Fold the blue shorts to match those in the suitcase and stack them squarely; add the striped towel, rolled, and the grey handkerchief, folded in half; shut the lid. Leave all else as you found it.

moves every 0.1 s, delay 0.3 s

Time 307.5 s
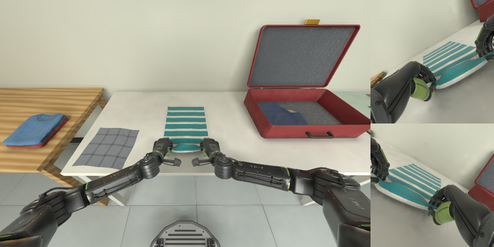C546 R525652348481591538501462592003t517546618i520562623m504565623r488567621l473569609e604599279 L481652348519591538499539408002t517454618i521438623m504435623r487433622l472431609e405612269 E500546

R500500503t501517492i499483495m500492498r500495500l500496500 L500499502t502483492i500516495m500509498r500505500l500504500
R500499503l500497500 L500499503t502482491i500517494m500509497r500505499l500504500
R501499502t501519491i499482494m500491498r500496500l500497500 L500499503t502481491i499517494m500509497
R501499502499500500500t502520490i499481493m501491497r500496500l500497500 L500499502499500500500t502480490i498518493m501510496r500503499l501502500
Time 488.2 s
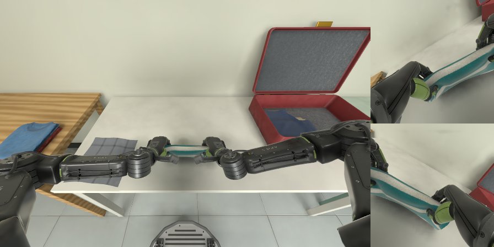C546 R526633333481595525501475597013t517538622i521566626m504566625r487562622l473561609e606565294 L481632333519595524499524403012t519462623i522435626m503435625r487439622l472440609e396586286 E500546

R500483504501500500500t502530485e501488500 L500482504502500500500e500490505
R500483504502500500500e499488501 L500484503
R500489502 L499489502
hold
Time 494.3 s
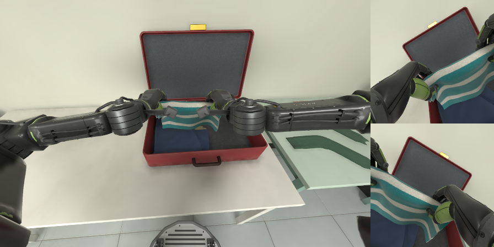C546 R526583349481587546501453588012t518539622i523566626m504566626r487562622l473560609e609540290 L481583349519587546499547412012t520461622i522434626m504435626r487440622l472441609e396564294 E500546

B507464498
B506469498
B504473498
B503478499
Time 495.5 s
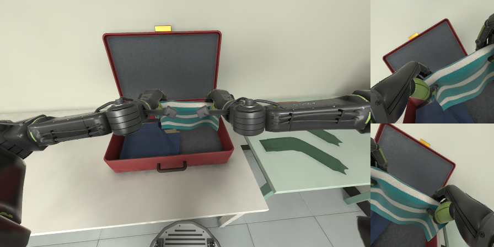C546 R525583349481587546501453588012t518539622i523566626m504566626r487562622l473560609e609540290 L481583349519587546499547412012t520461622i522434626m504435626r487440622l472441609e396564293 E500546

hold
hold
hold
hold
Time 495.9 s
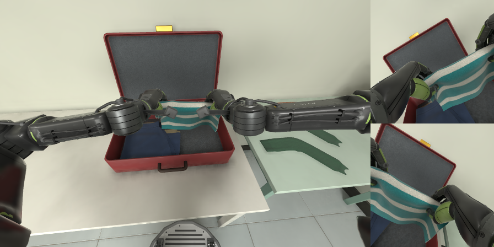C546 R526583349481587546501453588012t518539622i523566626m504566626r487562622l473560609e610540290 L481583349519587546499547412012t520461622i522434626m504435626r487440622l472441609e396564294 E500546

hold
R501499506 L501499505
R503499513501499500500 L503499512501499500500
R505501522 L505501519
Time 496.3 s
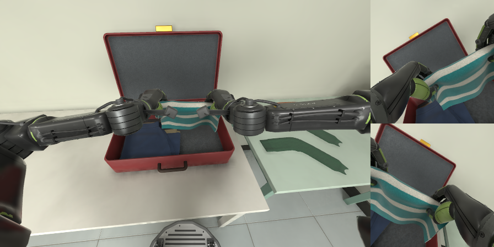C546 R526583349481587546501453588012t518539622i523566626m504566626r487562622l473560609e610540290 L481583349519587546499547412012t520461622i522434626m504435626r487440622l472441609e396564294 E500546

R506502528502499500500 L506502525502498500500
R506503531502498500500e499505502 L506503527
R505504531503498500500e498503503 L506504527502498500500
R505506530e496505505 L505506527502498500500
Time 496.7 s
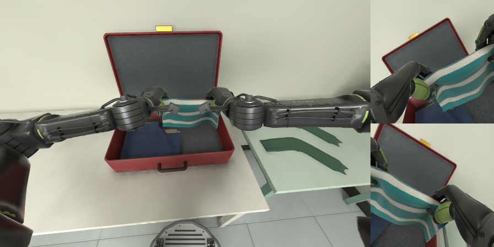C546 R527584355481587546500453588012t518539622i523566626m504566626r487562622l473560609e610541290 L482583354519586546500547412012t520461622i522434626m504435626r487440622l472441609e398565296 E500546

R504507529502499501500e493507507 L504507527503498500500
R504508529502498501500 L503508527
R503509530503498500500 L503509526502498500500e513504507
R502510529503498500500 L502510526502498500500e514505507
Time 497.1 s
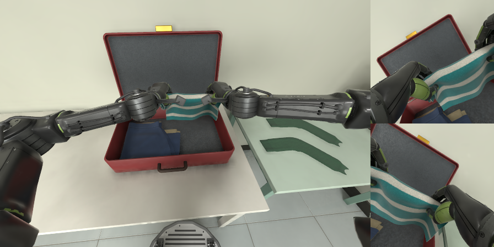C546 R529587370480586548497451587012t518539622i523566626m504566626r487562622l473560609e608544292 L485586368517586549503549413012t520461622i522434626m504435626r487440622l472441609e405567300 E500546

R502511529 L502511527503498500500e513506506
R500513528502499500500 L501512527503498500500e514507506
R499513528503499500500 L499512527e513507505
R499515527 L498515526502499499500e514508505
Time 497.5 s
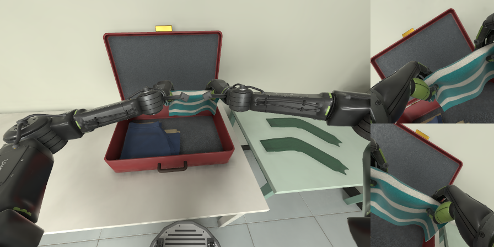C546 R531591384478584549495449586012t519539622i523566626m504566626r487562622l473560609e604548296 L486591381516584551505551414012t520461622i522434626m504435626r487440622l472441609e411569302 E500546

R498517525502500501500 L498516525503499499500
R497519524503500501500 L498519523
R498520522 L498520522502500500500i498523492
R498523519502500500500 L497523519502500500500
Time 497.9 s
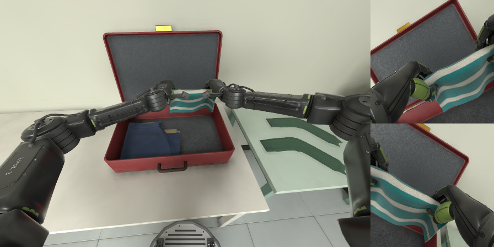C546 R531598396477583551494447584012t519539622i523566626m504566626r487562622l473560609e598554301 L486598393515583554506553416011t520461622i522434626m504435626r487440622l472441609e416573304 E500546

R498525516 L498526516502500500500
R499528511502501500500 L499528512e515513501
R499528507 L499528507e513513500
R499524503 L499523503t500474488e510513499
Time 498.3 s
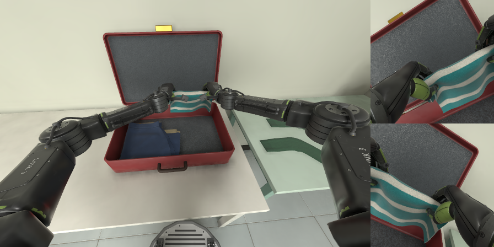C546 R530607405477582552493445583012t519539622i523566626m504566626r487562622l473560609e592561303 L485606402515582555506555416011t519461622i522434626m504435626r487440622l472441609e421576305 E500546

R500517501 L499516501m500511496e508510499
R500507500 L500507499i498522492e506505500
hold
R500499499 L499499499t500475488
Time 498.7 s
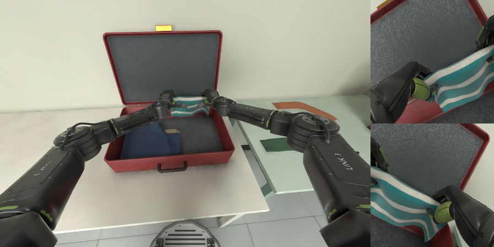C546 R529620409477581553494444583012t519539622i523566626m504566626r487562622l473560609e586572304 L485619406515582556506555417012t519461622i522434626m504435626r487440622l472441609e426582304 E500546

L499499499501499500500
hold
R500498499 Lt500475489
hold
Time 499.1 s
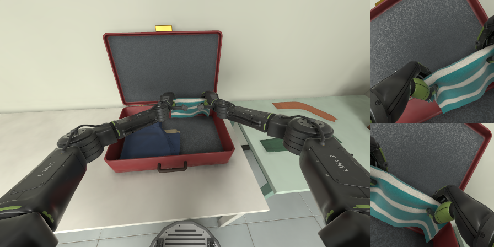C546 R529622410477581553494444583012t519539622i523566626m504566626r487562622l473560609e585573304 L485621406515582556506556417012t519461622i520434626m503435626r487440622l472441609e426583304 E500546

hold
R500498499
L498498499
R500498499
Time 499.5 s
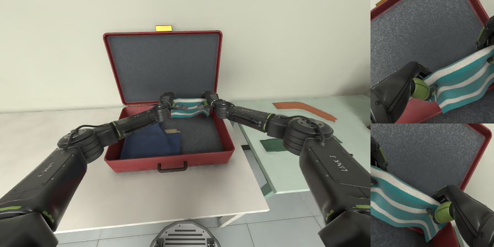C546 R529621410477581553494444583012t519539622i523566626m504566626r487562622l473560609e585573304 L485621406515581556506556417012t519461623i520434626m503435626r487440622l472441609e426583304 E500546

Lt500476489
R500498499
hold
hold
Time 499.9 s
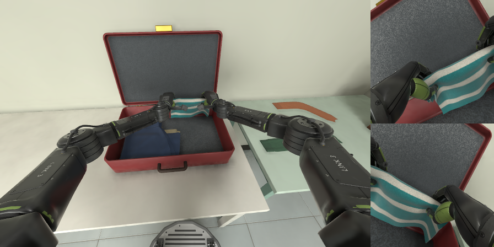C546 R529621410477581553494444583012t519539622i523566626m504566626r487562622l473560609e586573304 L485621406515581556506556417012t519461623i520434626m503435626r487440622l472441609e426583304 E500546

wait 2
R500501497499500500500 L500501498499500500500
R500504496497500500500 L500504496498500500500
R499506494496500499500 L500507494496500500500
R499507492495499499500 L500509492494500499500
R499508490493499499500 L500508491494500499500
R501508489492500500500e497482504 L500507490493500499500
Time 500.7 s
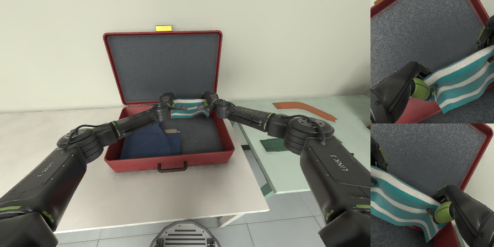C546 R529623409477583551494447584012t519539622i523566626m504566626r487562622l473560609e585572304 L485622405515583554506554416012t519461623i520434626m503435626r487440622l472441609e426583304 E500546

R500506488492500500500e496481505 L500507489492500500500
R500506488492500499500e497485503 L501506489492500500500
R501507488492500499500e496487503 L501506488492500499500i500521493r501503499
R501506488491500499500e494486504 L501506488492500499500
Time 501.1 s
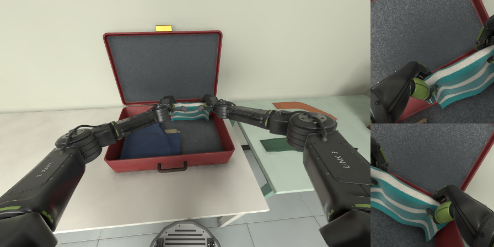C546 R530627404477588542493456589012t519539622i523566626m504566626r487562622l473560609e585566306 L485627401516588545507544411012t518462623i520434626m503436626r487440622l472441609e425582304 E500546

R500506489491500499500 L500506489492500500500
R500507489491500499500 L500507490491500500500t500475489i499520493r500503499
R500508489491500499500 L500507490491500499500t500476489
R501508489491500499500i497478492r500497500 L501507490491500499500t500476490i499519494l500501500
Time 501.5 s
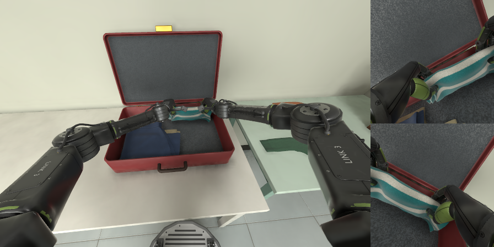C546 R530630400478593530493467594012t518538623i523565626m504565625r487562622l473560609e584560307 L485631396517593534507533406012t519463623i521435626m503436626r487441622l472441609e424581304 E500546

R501508489491500499500e490490504 L500507490491500499500t500477490m501509497
R501507490492500499500e492494503 L500507490492500499500i500518494
R500506491493500499500e493497503 L500506491493500500500t500477491r501503500
R500503493495500500500r501497499e495499502 L500504494495500500500t499478492i499517495
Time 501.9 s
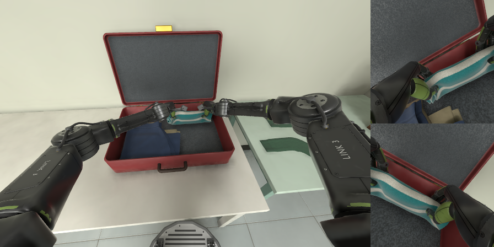C546 R530634396479596520492479597012t518538623i522565626m504565625r487561622l473560609e581556308 L485634392517596523507522403012t518463624i521435626m504437626r487441622l472442609e424580304 E500546

R501501495 L500501496497500500500t499479492i499516495m500508497
R501499497499500500500l500499500 Lt499479492r500503499
L500498499t499481493i499515496l501501500
Lt498482494i499514496m501507498
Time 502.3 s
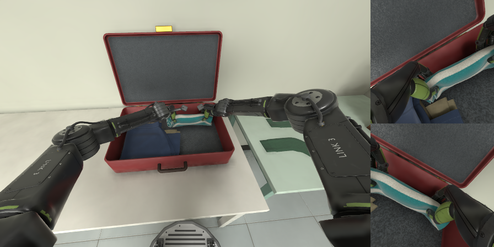C546 R530638392480597509492489599012t517538623i520565626m504565625r487561623l473560609e579554308 L486638389518598512507511401013t519465624i521436626m504437626r487442623l472442609e425580305 E500546

R500499497 Lt498483494i499513496
Lt498484495r500503499
R500501499499501499500 L500500500499500500500t498487496i499511497m500505498
R500505502496501499500m501489496 L499503504496500500500t498488496i500510497
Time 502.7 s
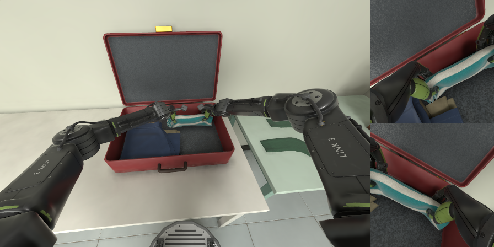C546 R531638392480598509492489599012t517538623i520565626m504565625r487561622l472560609e579554308 L486638389518598512507511401014t518466625i521436627m504437626r487442622l473443609e425580305 E500546

R499507505493500499500 L499506507494500499500t498489497i500509497r501503499l500501500
R498507508493500499500 L499507508494500499500t498490497
R498507507494500500500 L499506508495500500500t497489497
R499506506497500500500 L499505508497500500500t498488496
